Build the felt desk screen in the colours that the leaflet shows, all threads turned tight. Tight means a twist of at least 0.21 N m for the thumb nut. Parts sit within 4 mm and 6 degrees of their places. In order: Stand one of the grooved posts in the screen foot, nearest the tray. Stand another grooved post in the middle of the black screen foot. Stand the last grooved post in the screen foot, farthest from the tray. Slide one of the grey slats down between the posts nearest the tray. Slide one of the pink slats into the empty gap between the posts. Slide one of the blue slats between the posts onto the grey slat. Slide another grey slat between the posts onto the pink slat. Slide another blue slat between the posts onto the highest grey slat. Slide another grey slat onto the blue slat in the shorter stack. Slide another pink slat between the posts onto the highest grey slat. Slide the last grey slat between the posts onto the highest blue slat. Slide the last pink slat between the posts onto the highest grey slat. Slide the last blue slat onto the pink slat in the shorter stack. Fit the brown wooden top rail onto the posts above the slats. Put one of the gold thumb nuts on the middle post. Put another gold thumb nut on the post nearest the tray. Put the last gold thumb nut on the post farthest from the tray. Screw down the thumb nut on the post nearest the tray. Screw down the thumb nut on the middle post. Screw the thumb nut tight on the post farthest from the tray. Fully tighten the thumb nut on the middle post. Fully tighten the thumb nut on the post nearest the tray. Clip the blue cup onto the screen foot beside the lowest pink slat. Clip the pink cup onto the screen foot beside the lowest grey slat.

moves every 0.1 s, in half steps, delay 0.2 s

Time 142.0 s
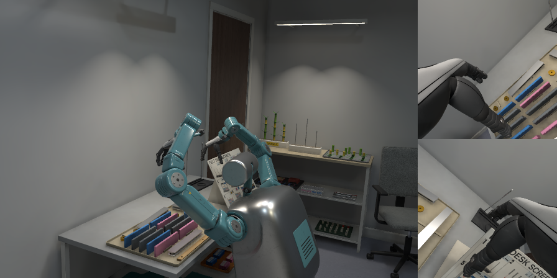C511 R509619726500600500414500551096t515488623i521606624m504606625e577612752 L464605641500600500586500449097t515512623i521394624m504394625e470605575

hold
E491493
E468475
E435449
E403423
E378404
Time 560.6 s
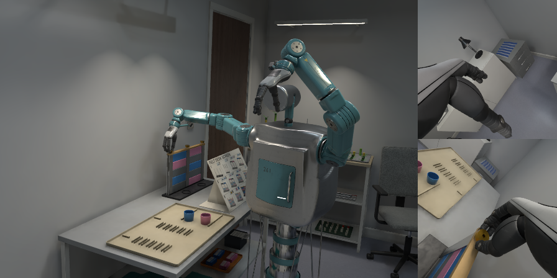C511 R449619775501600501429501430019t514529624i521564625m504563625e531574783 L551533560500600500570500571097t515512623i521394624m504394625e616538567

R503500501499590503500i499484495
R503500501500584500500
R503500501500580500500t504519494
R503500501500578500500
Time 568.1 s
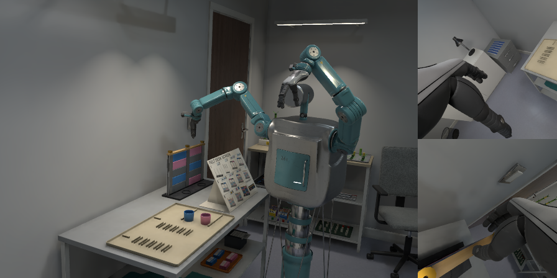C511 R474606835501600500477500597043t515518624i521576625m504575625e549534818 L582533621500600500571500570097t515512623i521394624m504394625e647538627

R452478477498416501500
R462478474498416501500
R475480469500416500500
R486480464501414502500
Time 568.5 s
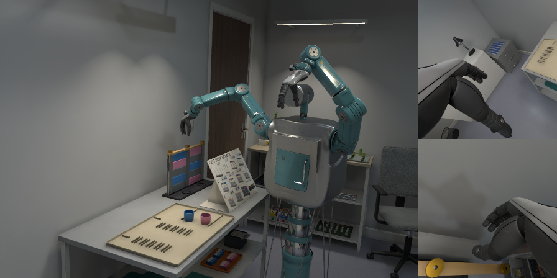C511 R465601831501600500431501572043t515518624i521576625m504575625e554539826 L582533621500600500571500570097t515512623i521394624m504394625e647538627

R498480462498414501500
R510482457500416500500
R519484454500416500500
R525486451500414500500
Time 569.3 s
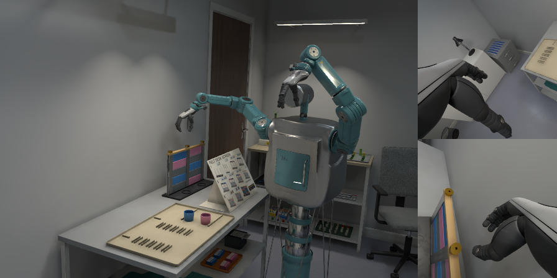C511 R468594814500600500410500457043t515518624i521576625m504575625e557561839 L582533621500600500571500570097t515512623i521394624m504394625e647538627

R511526496502416499500
R506534503500416500500
R504542511500416500500
R502546515500418500500
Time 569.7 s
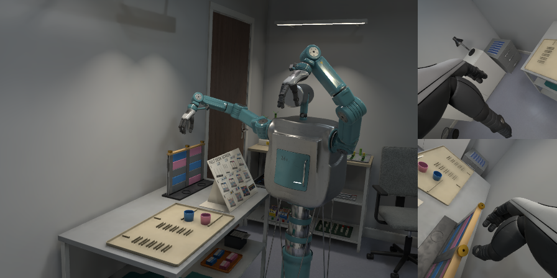C511 R471598811500600500451500413043t515518624i521576625m504575625e546570836 L582533621500600500571500570097t515512623i521394624m504394625e647538627

R500546516502428499500
R501544513502444499500
R502540508502468499500
R500532504503488501500
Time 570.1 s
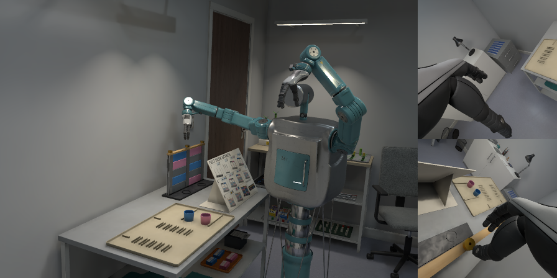C511 R471608813500600499505499400043t515518624i521576625m504575625e532576827 L582533621500600500571500570097t515512623i521394624m504394625e647538627

R499518503
R501506502
hold
hold
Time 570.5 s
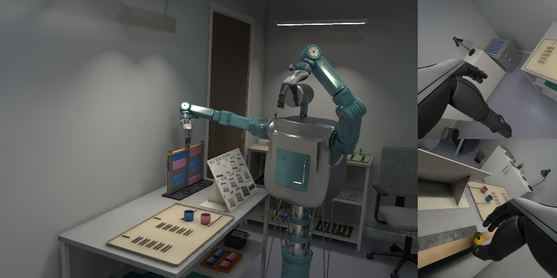C511 R471613814500600500515500401043t515518624i521576625m504575625e532576826 L582533621500600500571500570097t515512623i521394624m504394625e647538627

R500512500t500503500i500497500m500497500
R500522500t501505500m500498500
R499526498t501514498i500491499m500495499
R499524498t500503500i500498500m500499500
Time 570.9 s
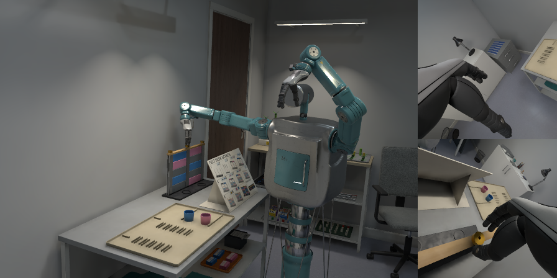C511 R471615814500600500515500401040t515519624i521574625m504574625e532576827 L582533621500600500571500570097t515512623i521394624m504394625e647538627

R500514500t500498500
R500504500
R500500500i500502500
hold
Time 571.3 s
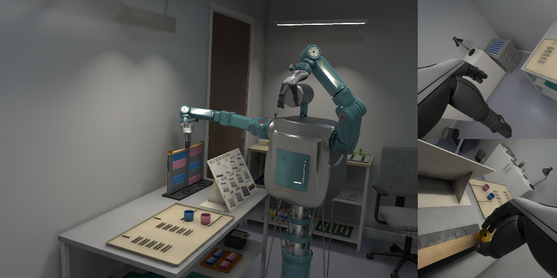C511 R471619814500600500515500401034t515523624i521571625m504572625e532576827 L582533621500600500571500570097t515512623i521394624m504394625e647538627

Rt500502500i500497500m500497500
Rt500504500i500495500m500495500
R499500498m500495500
R499500498500502500500t500504500i500495500m500495500
R500500500500504500500t500503500i500495500m500495500
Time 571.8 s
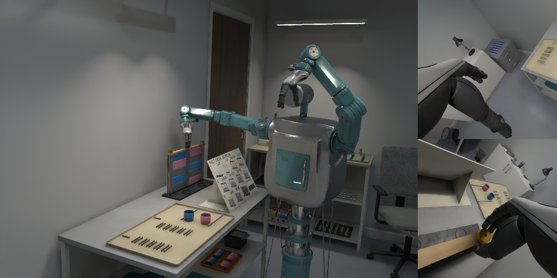C511 R471619814500600500515500401030t515524624i521569625m504569625e532576827 L582533621500600500571500570097t515512623i521394624m504394625e647538627

R500500500500506500500t500503500i500495500m500495500
R500500500499512498500t500503500i501500500m500495500
R501500502499522498500t500499500i500499500m500499500
R501500502500536500500t500505499i500495499m500498499
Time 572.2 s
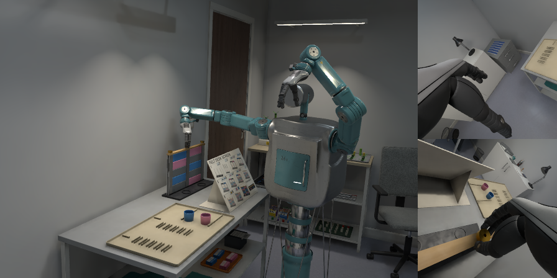C511 R471619814500600500510500400023t515527624i521565626m504564626e534576828 L582533621500600500571500570097t515512623i521394624m504394625e647538627

R501500502501568502500t501511497i499491497m500496498
R500500500500600500500t501515496i499489496m500494497
R501500502500612500500i499490497e599438539
R501500502500608500500t501514496i499489497m500493497
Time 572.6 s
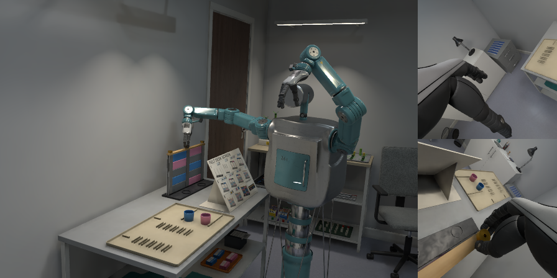C511 R471619814501600501463501407020t515529624i521563625m504564625e547570837 L582533621500600500571500570097t515512623i521394624m504394625e647538627

R501500502498596501500m501493498
R501500502499586503500
R501500502501578502500e511390452
R501500502500574500500
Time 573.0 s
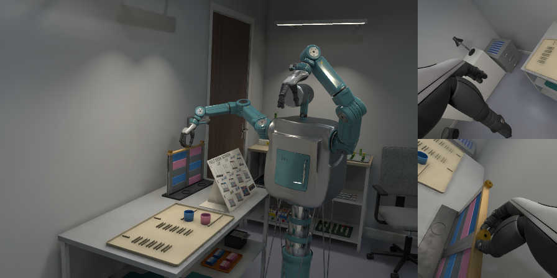C511 R471619813501600500415500447019t515529624i521563625m504564625e560553837 L582533621500600500571500571097t515512623i521394624m504394625e647538627

R501500502500568500500
R501500502500560500500
R501500502500546500500
R501500502500534500500
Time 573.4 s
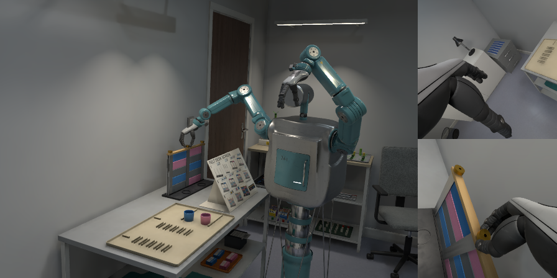C511 R471619813500600500400500496019t516529624i521564625m504564626e555530818 L582533621500600500571500570097t515512623i521394624m504394625e647538627

R501500502500526500500
R503500501501526497500e484486461
R503500501501530497500e496496486
R503500501502540499500e495498491
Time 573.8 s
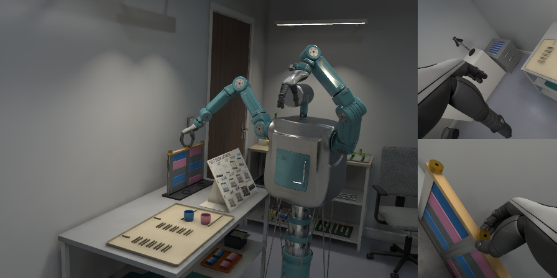C511 R471619813500600499402500520019t516529624i521563625m504564626e549523804 L582533621500600500571500570097t515512623i521394624m504394625e647538627

R503500501501552502500e490498487
R501500502501560502500e486504496
R501500502502568499500e485518514
R501500502502584499500e472534528
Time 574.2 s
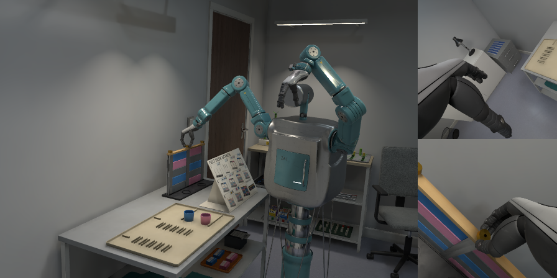C511 R471619813500600499413500550019t516529624i521563625m504564626e547523802 L582533621500600500571500570097t515512623i521394624m504394625e647538627

R500500500500586500500e465546532
R502500499500556500500e475534521
hold
hold
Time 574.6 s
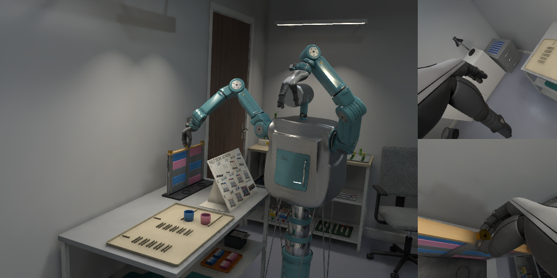C511 R471619813499600500453500588019t516529624i521563625m504564626e542531808 L582533621500600500571500570097t515512623i521394624m504394625e647538627

Rt500513497i500490497
R503500501t500506499i500495499m500497499e502502508
R503500501500496500500t500499500i499500500m500501500e505506516
R503500501500494500500i499501500e507508519
